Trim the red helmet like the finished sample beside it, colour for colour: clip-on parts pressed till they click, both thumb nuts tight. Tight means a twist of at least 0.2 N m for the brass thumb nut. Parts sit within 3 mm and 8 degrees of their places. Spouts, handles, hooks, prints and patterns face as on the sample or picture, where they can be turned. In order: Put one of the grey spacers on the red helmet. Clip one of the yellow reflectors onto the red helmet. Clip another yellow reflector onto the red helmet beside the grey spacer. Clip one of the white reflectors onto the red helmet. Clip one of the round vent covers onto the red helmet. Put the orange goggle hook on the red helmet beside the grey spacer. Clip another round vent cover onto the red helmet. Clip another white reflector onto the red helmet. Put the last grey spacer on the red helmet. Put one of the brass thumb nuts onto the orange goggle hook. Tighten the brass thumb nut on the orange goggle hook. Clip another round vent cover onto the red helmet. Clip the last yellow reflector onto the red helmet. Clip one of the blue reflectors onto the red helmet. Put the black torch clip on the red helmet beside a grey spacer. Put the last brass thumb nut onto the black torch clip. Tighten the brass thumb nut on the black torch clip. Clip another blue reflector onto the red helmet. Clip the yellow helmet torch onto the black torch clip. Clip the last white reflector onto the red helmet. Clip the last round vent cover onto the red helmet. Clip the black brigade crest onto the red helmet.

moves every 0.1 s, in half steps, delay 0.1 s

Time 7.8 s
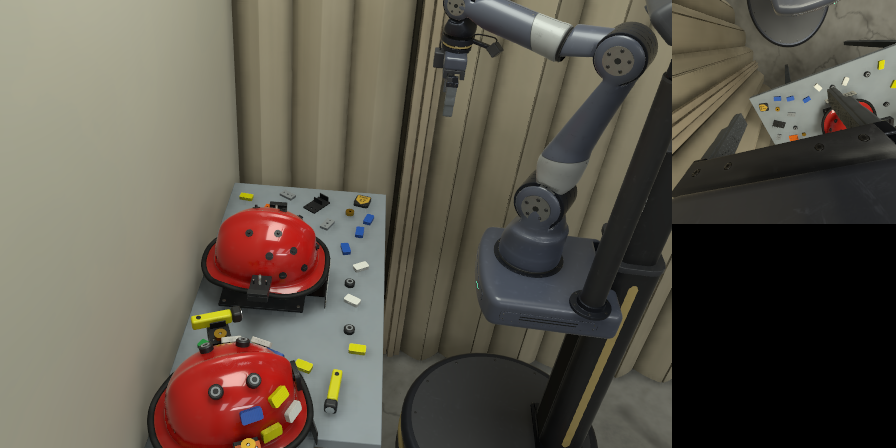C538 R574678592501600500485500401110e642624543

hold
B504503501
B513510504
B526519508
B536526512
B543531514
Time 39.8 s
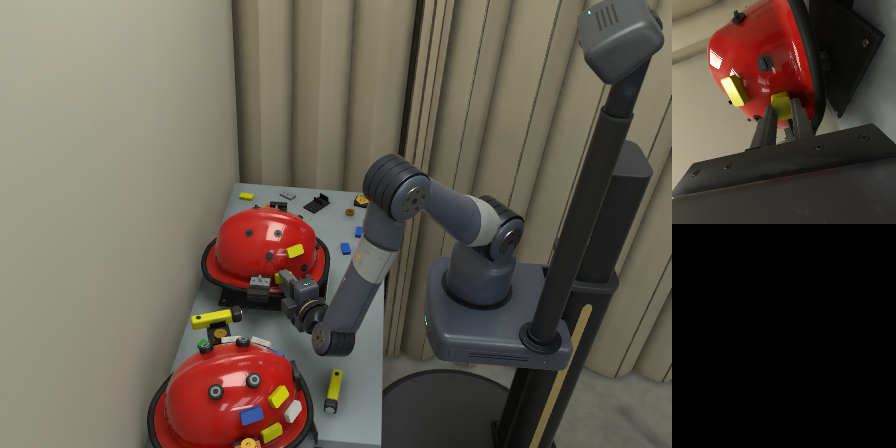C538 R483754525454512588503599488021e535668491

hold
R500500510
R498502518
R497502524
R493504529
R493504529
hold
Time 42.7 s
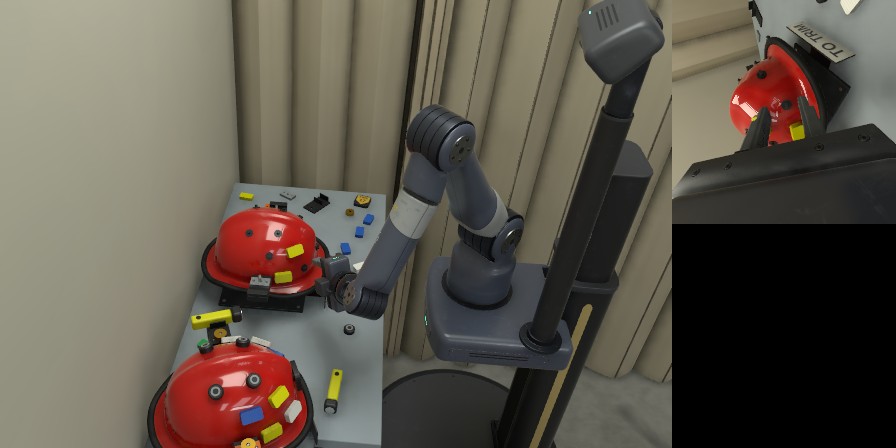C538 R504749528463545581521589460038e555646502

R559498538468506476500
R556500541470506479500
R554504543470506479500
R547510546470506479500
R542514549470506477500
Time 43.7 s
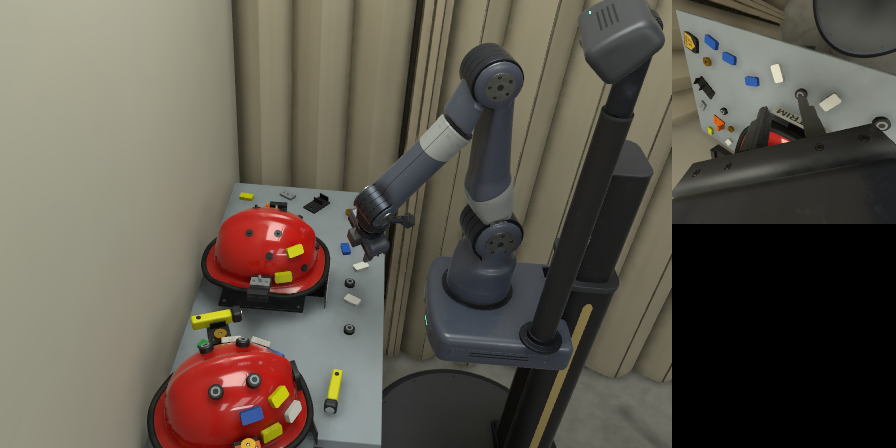C538 R529755551499590543543539418038e578632531

R501540549474504480500
R495546548473504482500
R492550545475504482500
R492546537479504483500
R492536525484502488500
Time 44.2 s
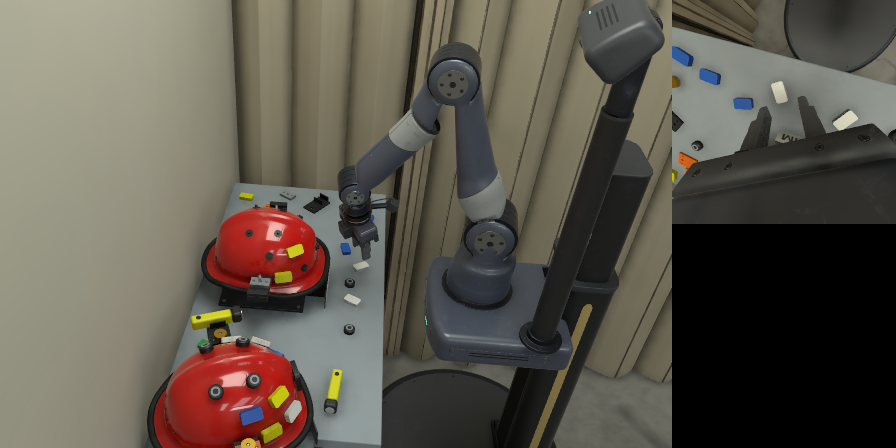C538 R530766564518597519544509410038e561637542

R495520511491500494500
R499508504
hold
hold
hold
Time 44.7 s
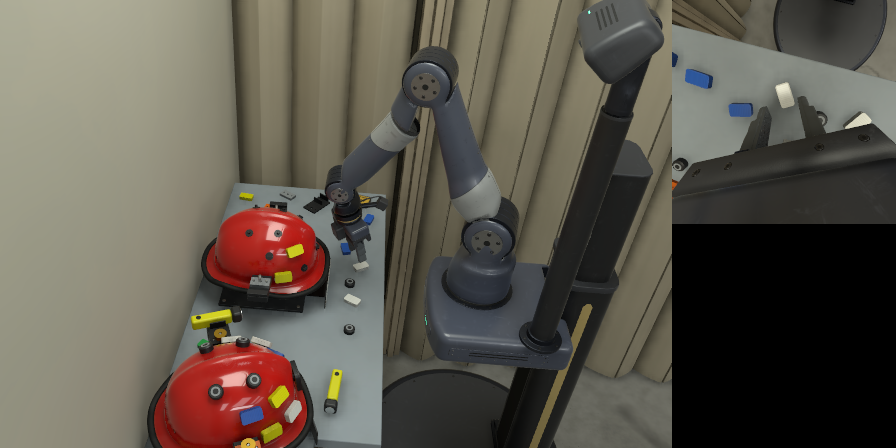C538 R528772567524597511543499410038e554642547

hold
R506516501
R512534503
R511542505500498500500
R509536504
R508528502
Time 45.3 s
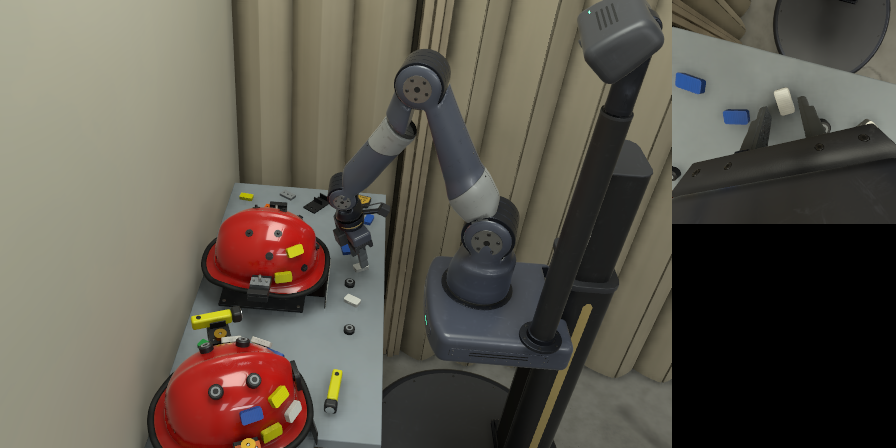C538 R530779568524597511544500410038e548645550

R506518501500500500462
R506512501
R504506501
R502502500
hold
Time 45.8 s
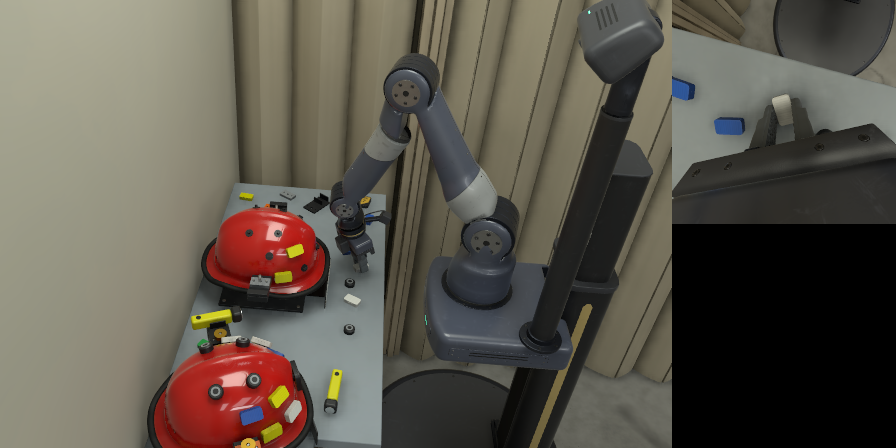C538 R531783568524596511544500410022e546647551

hold
R500480498503500503500
R497458495509498506500
R489444487518496512500
R482440480523496515500
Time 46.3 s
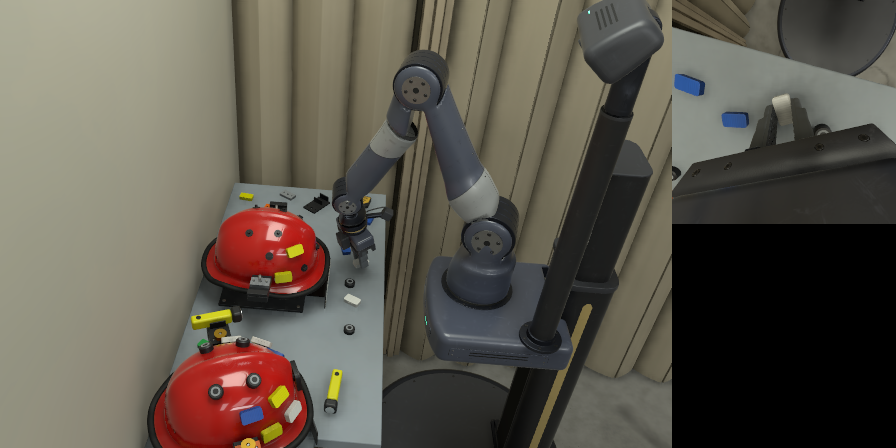C538 R531777568520597516545505411021e550644549

R479442473527496516500
R480446471529496519500
R478450468531494519500
R478454468529494519500
R476458468529496519500
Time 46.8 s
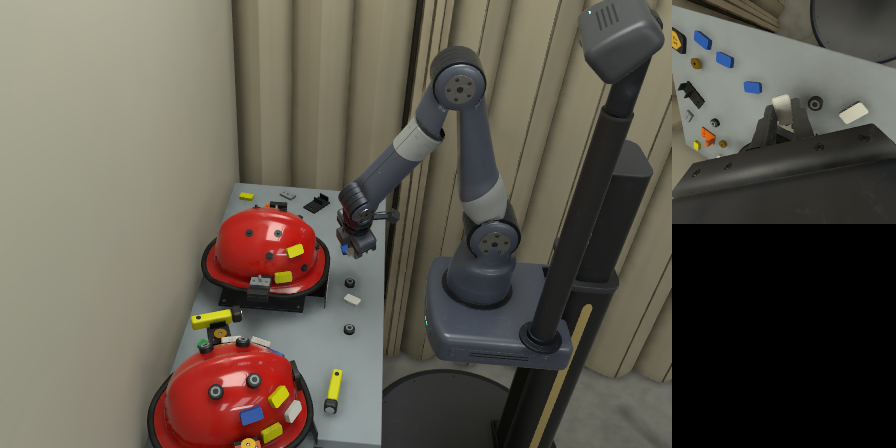C538 R525762560503591542545536419021e564636535

R477460466531496519500
R473464463531496519500
R473466463531496519500
R472470461529496519500
R470474458529496519500
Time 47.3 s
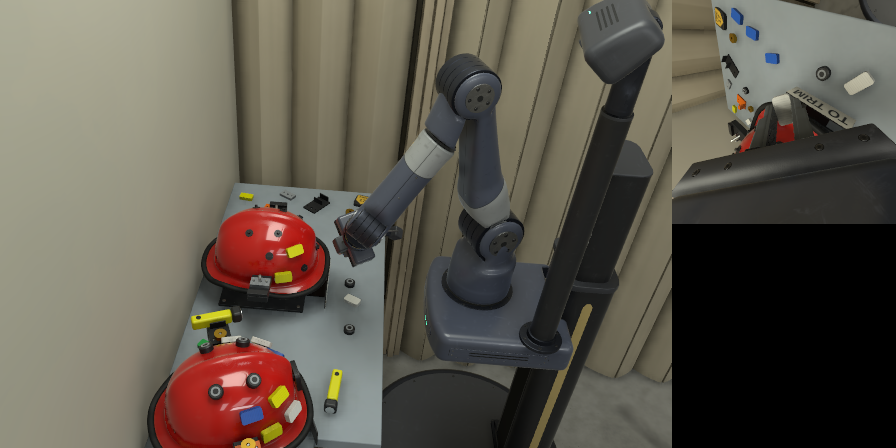C538 R517751549484572567538568437021e566636523

R471480457531496517500
R469484454531494517500
R466490451531494519500
R465498453531496519500
R465506453529496519500
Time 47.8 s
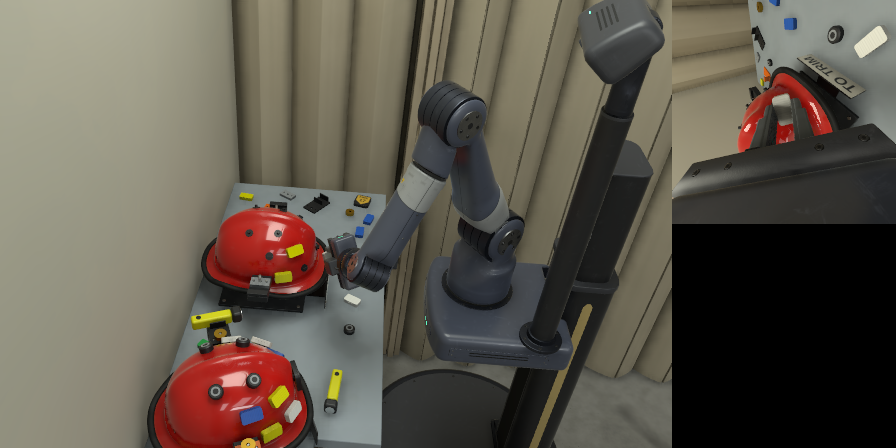C538 R509747537471549582528587458021e558641510

R465514455527494516500
R470518469522496513500
R475520482516496510500
R485512495509498506500
hold
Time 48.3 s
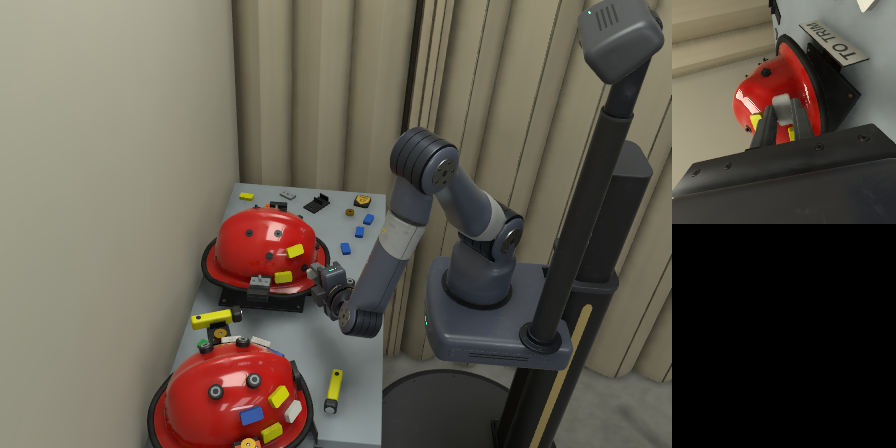C538 R500751528463527589517596479021e546656494

hold
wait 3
R496500507
R491502514
R488504516
R489504514502500500500
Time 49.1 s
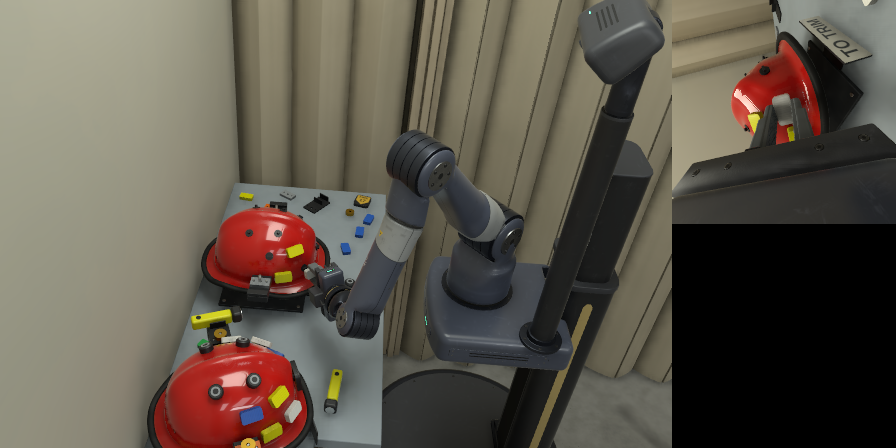C538 R499752529463526589517596479021e544657494

R491502512
R493502511
R495502511
R493504513
R496502509
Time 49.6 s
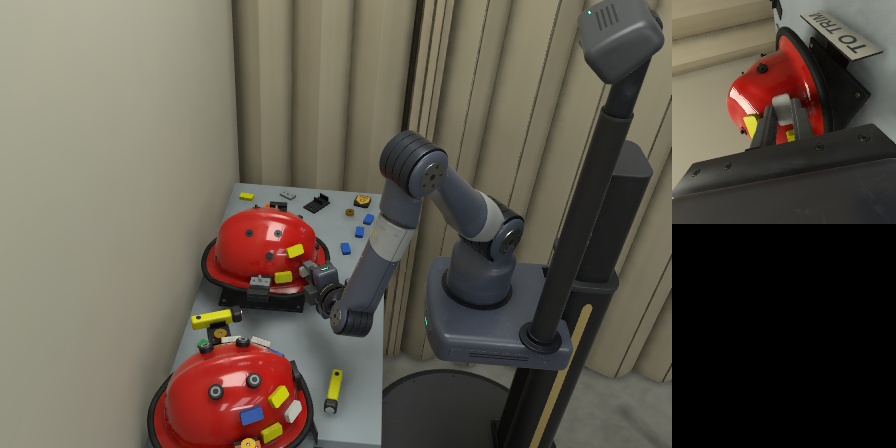C538 R496753532463525589517596480021e542658495

hold
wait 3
R496502509
R493504515
R487506520
R484508525
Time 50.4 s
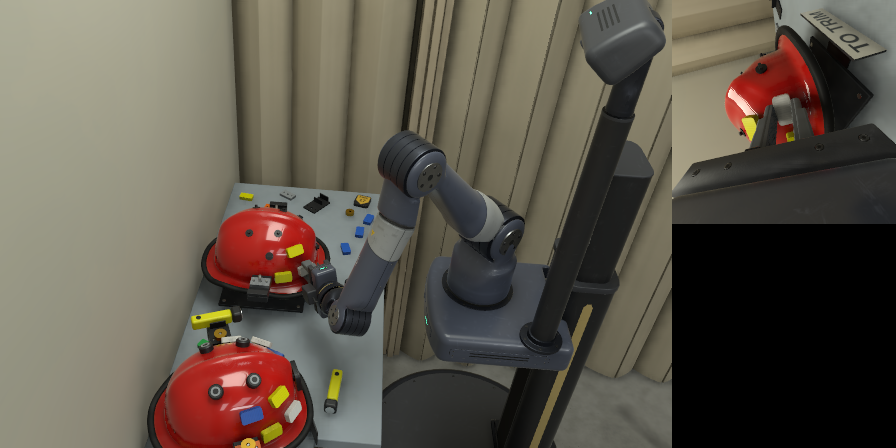C538 R496753532463525589517597480021e541659496

hold
R487508522
R493504515
R499502506
R502500500
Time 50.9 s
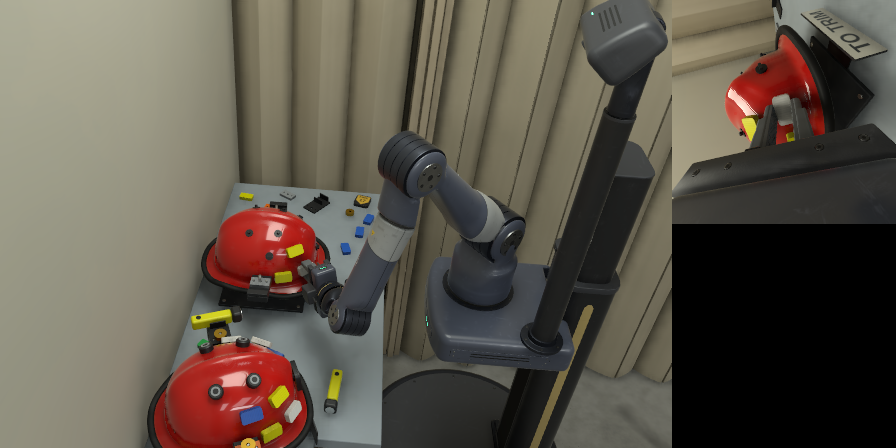C538 R496753533463525589517596480021e541659496

R504498499
R504498499
hold
hold
R502498500500500500510
R502498502500500500506
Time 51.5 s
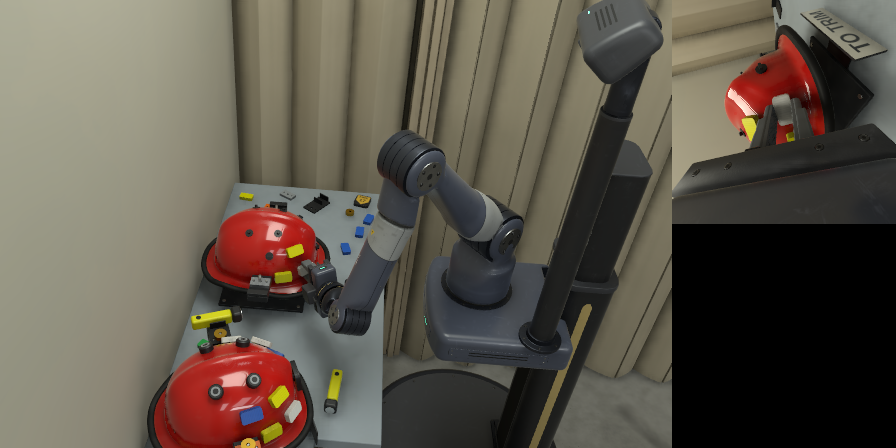C538 R496753533463525589517596480021e541659496

hold
R502500502
hold
hold
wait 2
R515492487496500499500
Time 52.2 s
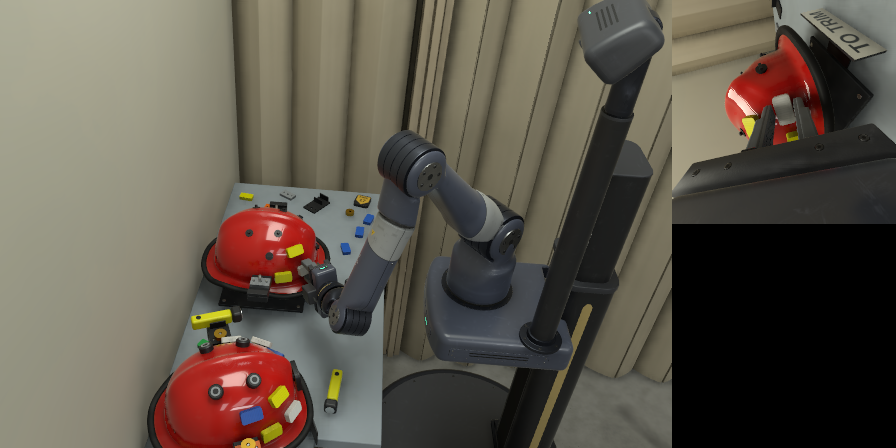C538 R496753532463525589517596480027e541659496

R529482472491500496500
R538464476479500493500
R541452491470502489515
R541450509466502486500
R538452521466500486500
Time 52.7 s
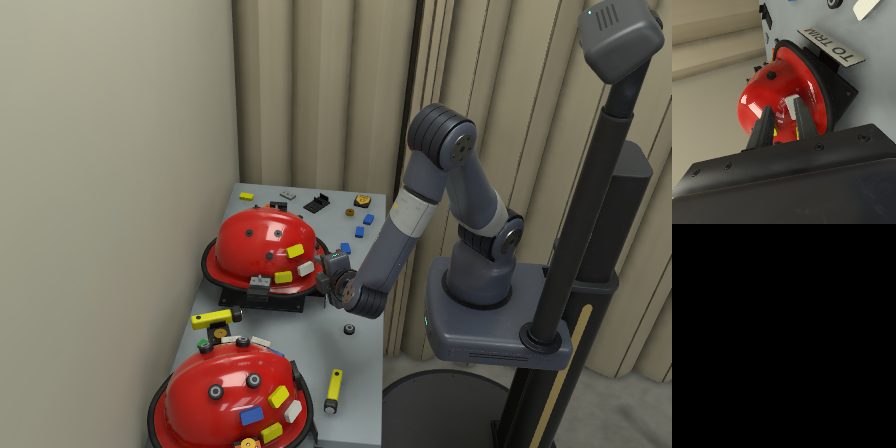C538 R504745528465542584523590464032e554647501

R536460533466500486500
R534470539466502486500
R533486544466502486500
R532500548464502488500
R528516549464502488500
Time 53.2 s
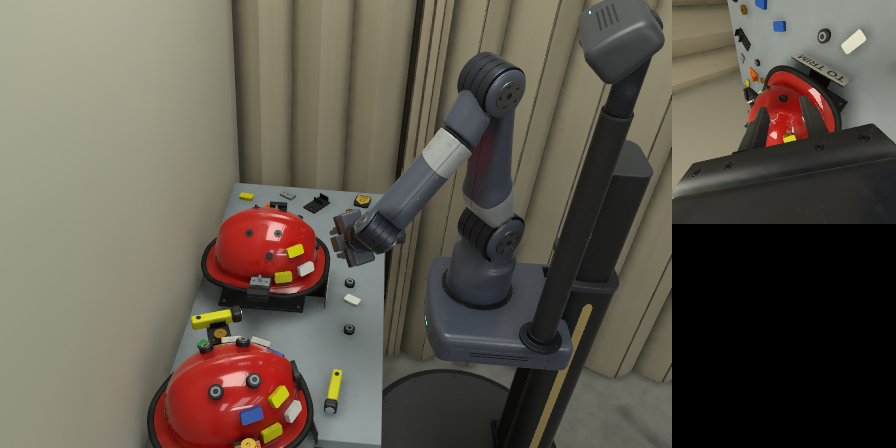C538 R514738539474574563534568435042e581632526

R525528545466502486500
R522542540466500486500
R519548533466500486500
R516552528466502486500
R513556525468502487500
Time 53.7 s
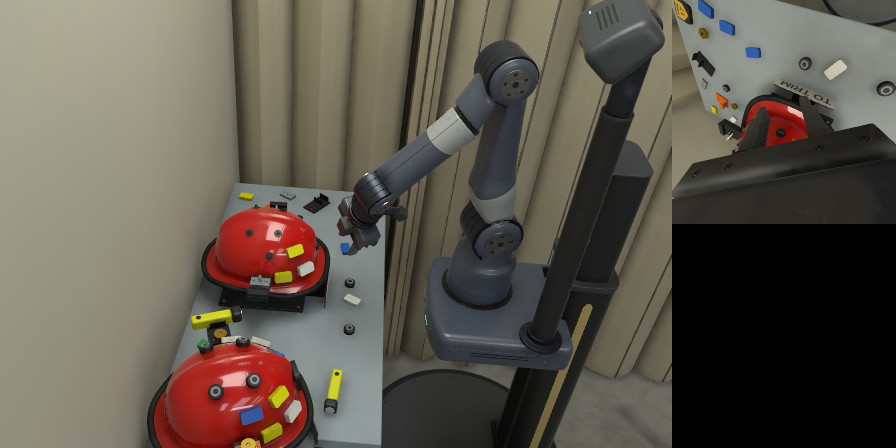C538 R520748549485591538540541418042e585631532

R512558521470500489500
R511560515470500489500
R510560510472500488500
R506560508474500488500
R505552503477500491500
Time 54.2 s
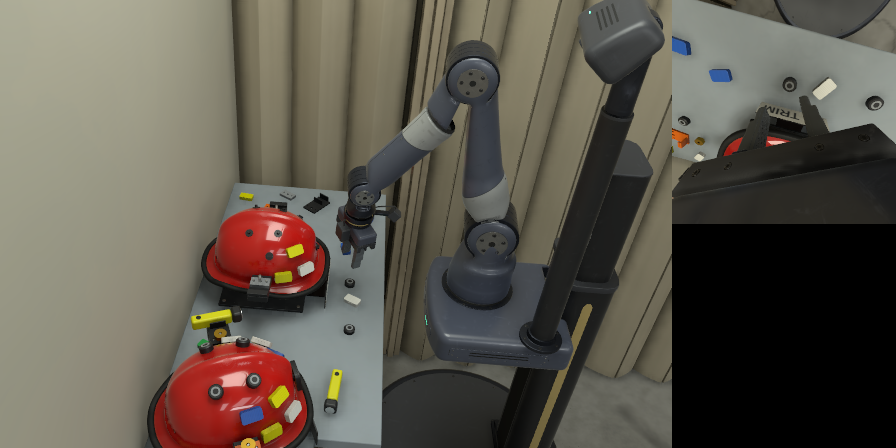C538 R523764553496599511542512410042e571634537

R504542501483500494500
R502524500490500498500
R502508500496500499500
hold
R500498500
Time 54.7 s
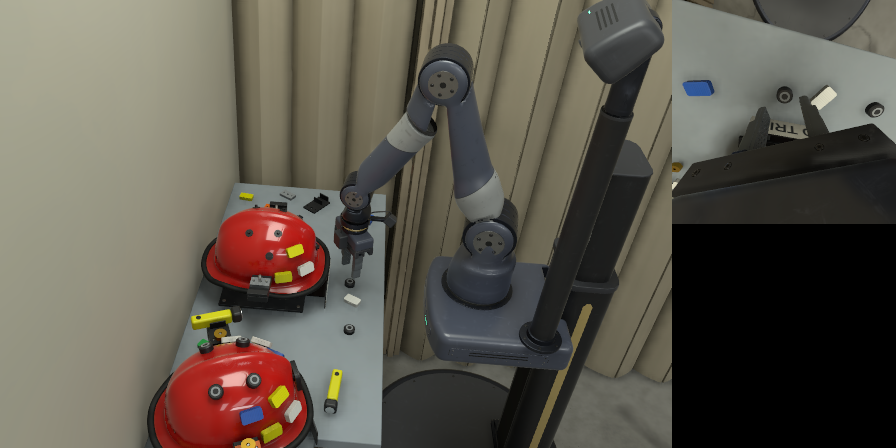C538 R523772553500600500542500409042e560638543

R500500500
R502518500
R502536498
R502540498
R502536498
R502528500
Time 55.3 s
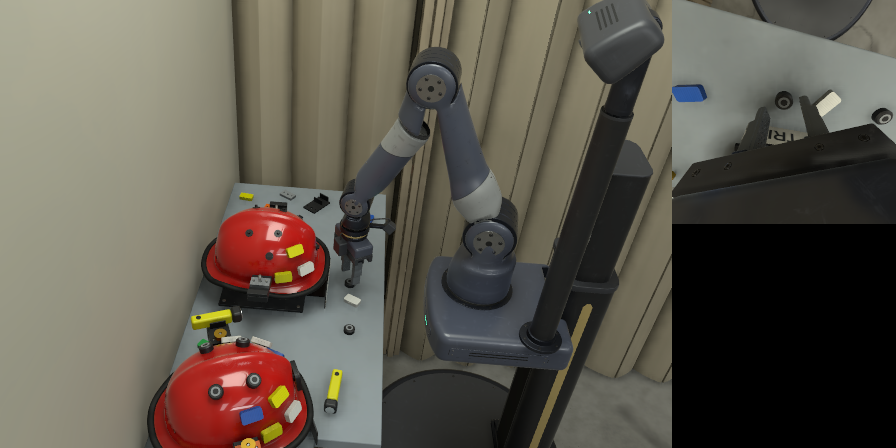C538 R523779553500600500542500409042e552642545

R502520500500500500460
R502512500500500500460
R500506500500500500460
R500502500500500500468
hold
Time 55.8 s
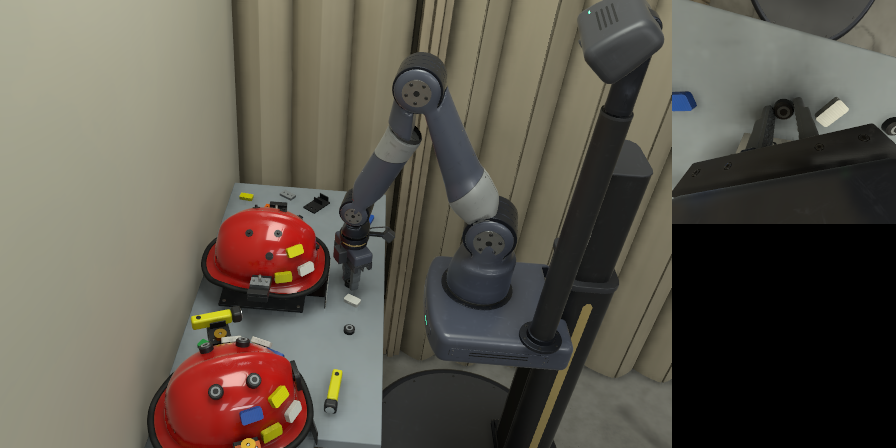C538 R523783552500600500542500409025e549644546

hold
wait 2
R500476500500498502500
R498450502497494503500
R493424505494488507500
R484410507490482510500
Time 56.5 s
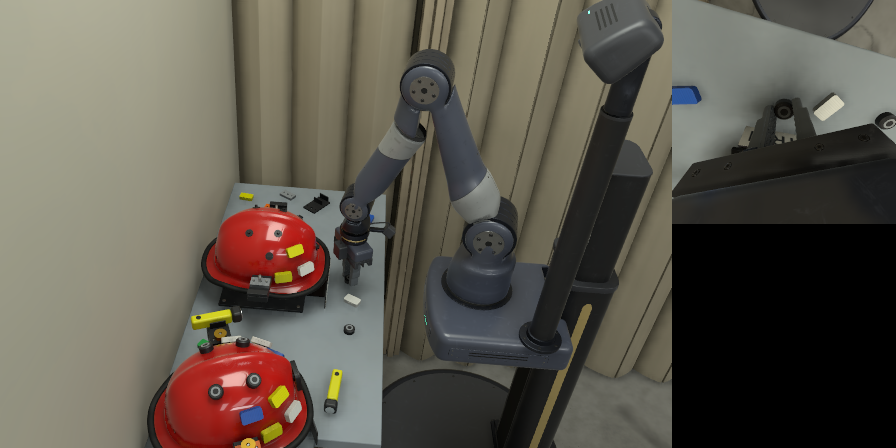C538 R523776553498600498545499411024e559639544

R473404510489478512500
R464404514487476513500
R457406519486476515500
R450408523486474515500
R443414526486474515500
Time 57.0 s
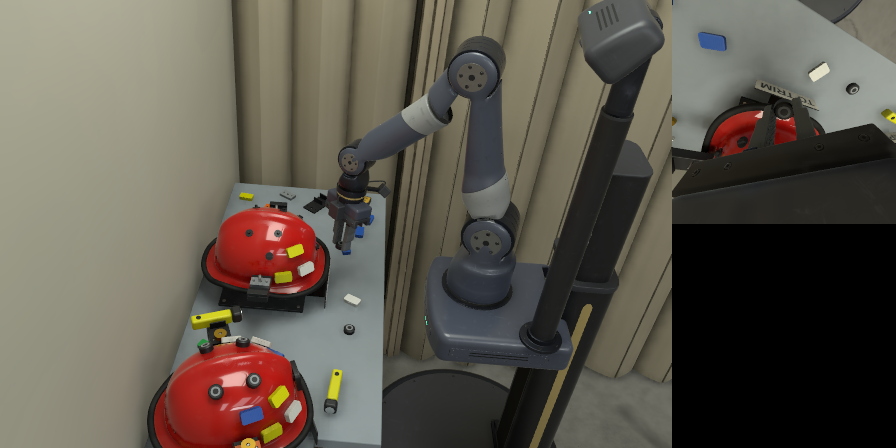C538 R514750556488598486563497423024e577633542

R437416527484474515500
R430422527486474515500
R426430526486474515500
R422444526487476513500
R421458521489480514500
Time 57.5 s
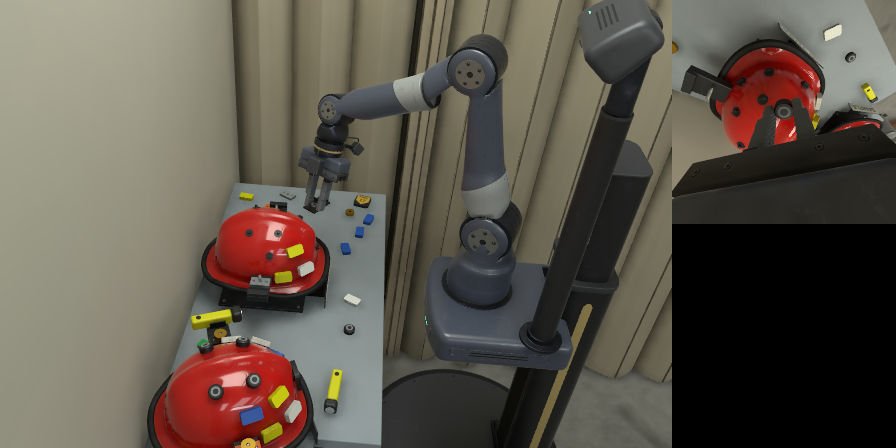C538 R498731563481594470579497439024e574634545

R437488508492486510500
R458514497494490507500
R479516495
hold
R502498498500500502500
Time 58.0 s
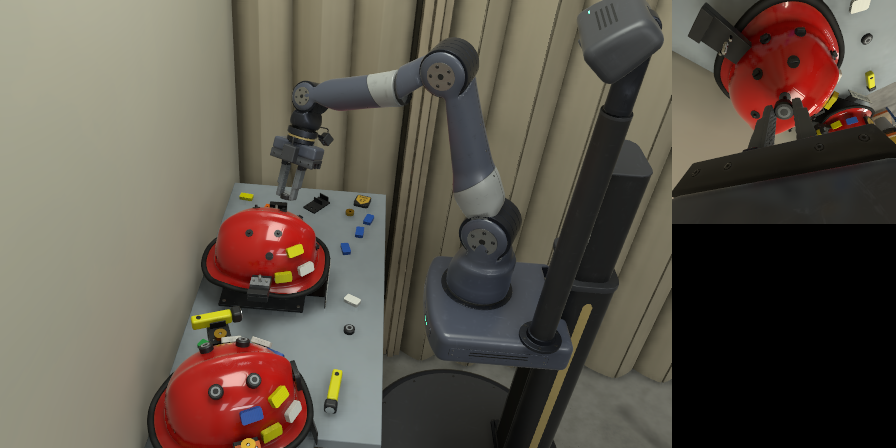C538 R483728565478589461587499450024e563638551

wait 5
R502500498
hold
hold
hold
R501512496
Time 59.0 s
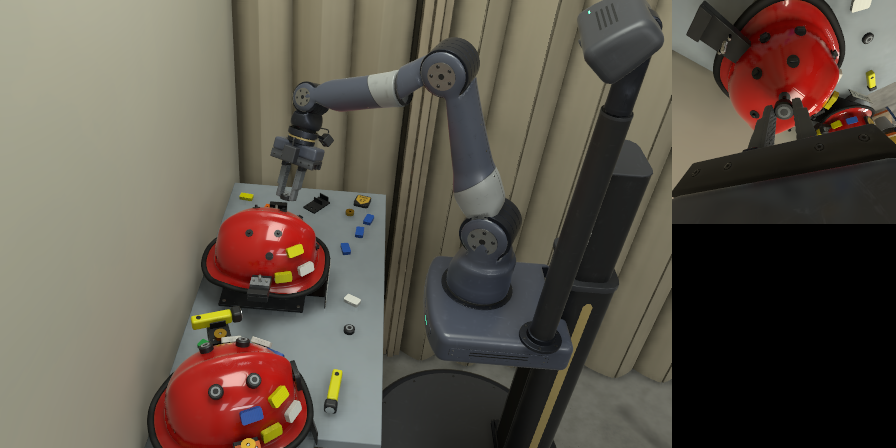C538 R483728564477589461587500450024e563638551

R500522492
R498522491
R499514494
R499512496
R499512496
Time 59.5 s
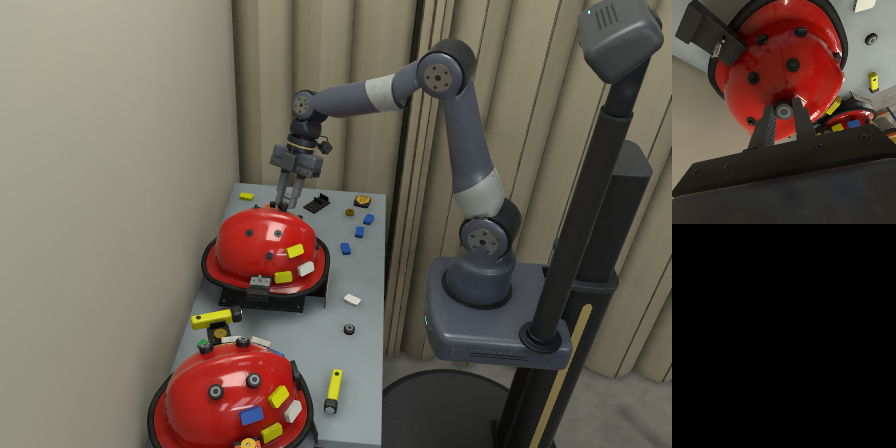C538 R483732562477589461587500450024e562639551

R499508496
hold
hold
R501506496
R499514494
R498520491498500498500
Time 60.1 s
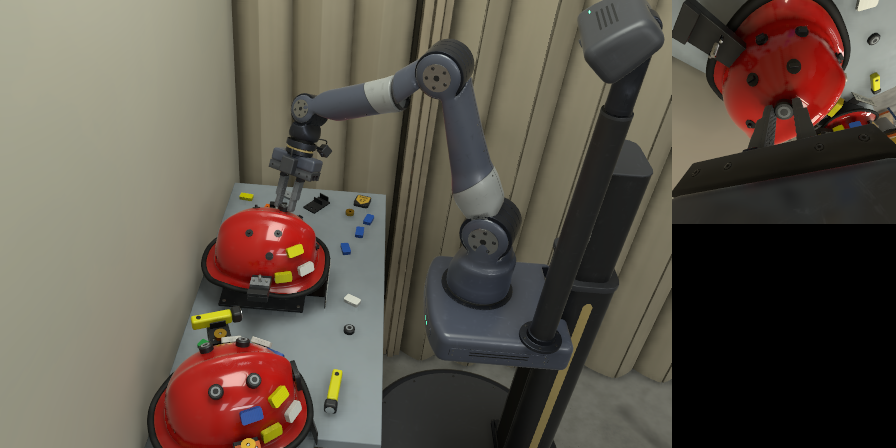C538 R482734562477589461586500450024e561639551

R496524489
R496526489
R498524489
R499514494500500498500
R502506498
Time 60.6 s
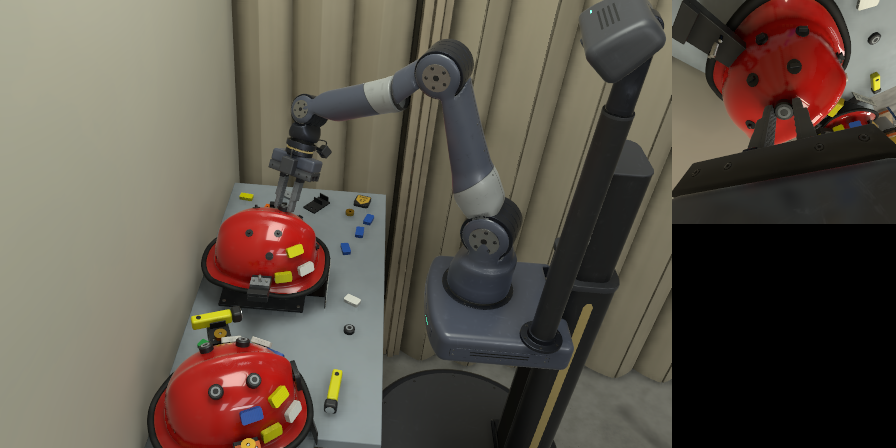C538 R482734562477589461587500450024e560639551

R504500501
R504494501
R504494501
hold
hold
R504496501500500500510
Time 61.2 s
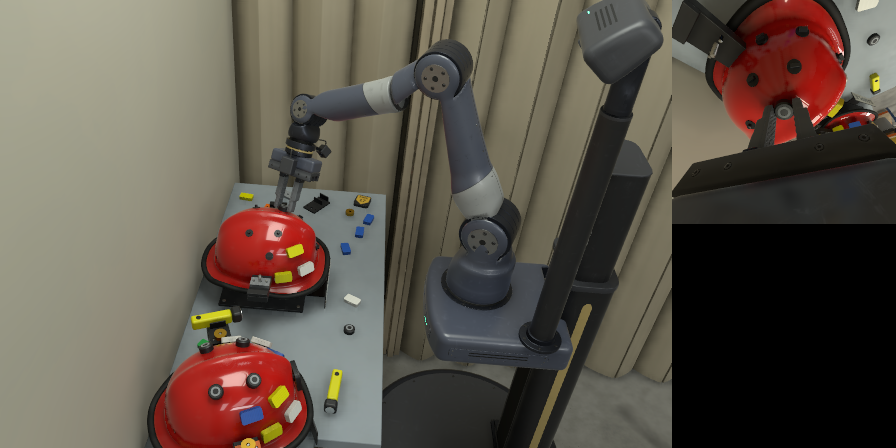C538 R482734562478589461587500450024e561639551

R502498500500500500507
R502498500
hold
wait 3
R504486517502498498500
R504476536504498499500
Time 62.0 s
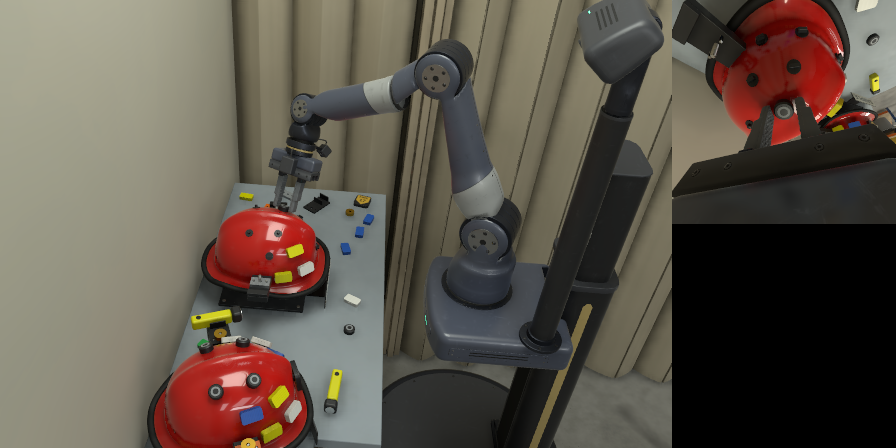C538 R483734562478589461587500450031e561639551

R498492565507496497500
R488520588512492494526
R482540598516490493500
R480546598518488494500
R480550596520488492500
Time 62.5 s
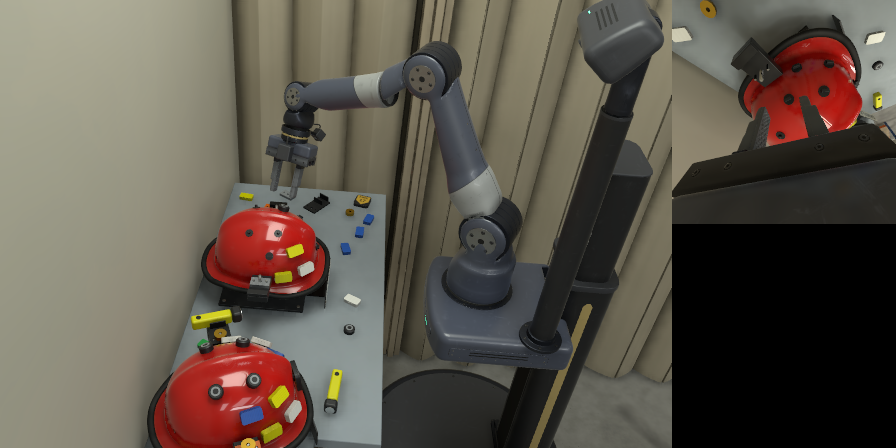C538 R481736580483593467589500455047e555644559

R480554596520488492500
R481556594520488492500
R481558592520488492500
R482562590522490495500
R481566586520490494500
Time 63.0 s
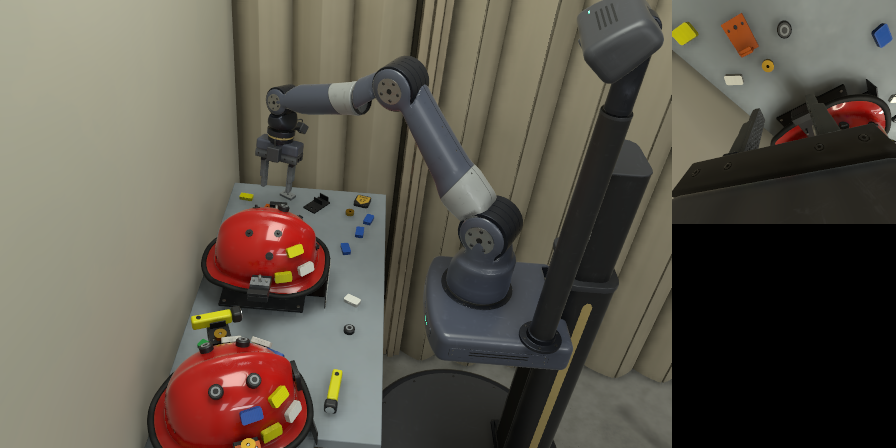C538 R475750606494598483594500466057e542658571

R482568578518490494500
R485570568517490496500
R489562547513492497500
R494550525509496498500
R500528510506498499500
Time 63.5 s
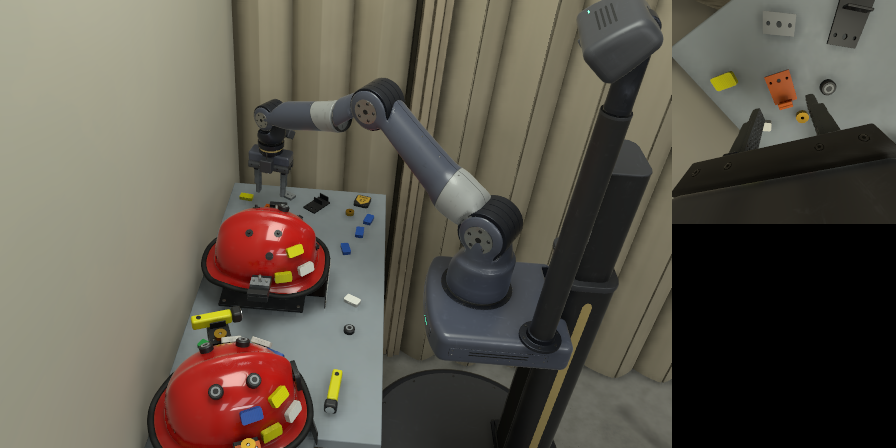C538 R470770626500600498597499475057e532677581

hold
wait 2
R500498498
hold
R500498498
hold
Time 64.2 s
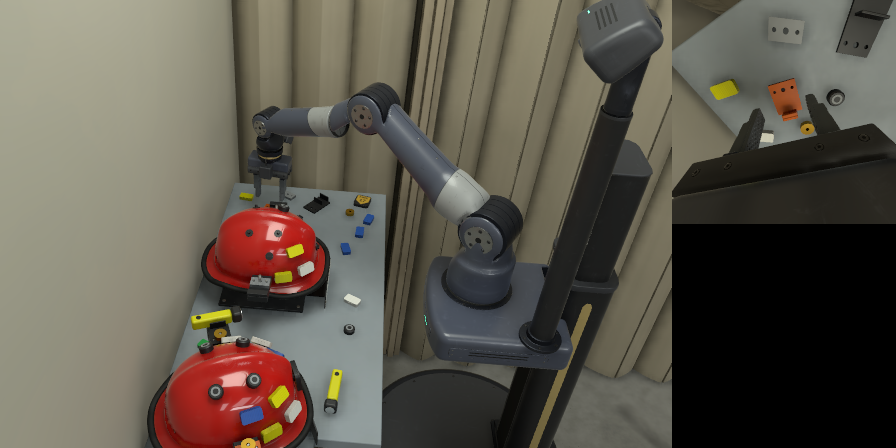C538 R470772627500600500597500475057e531677581

hold
R502516498
R503534497
R503540497
R502534498
R504528499
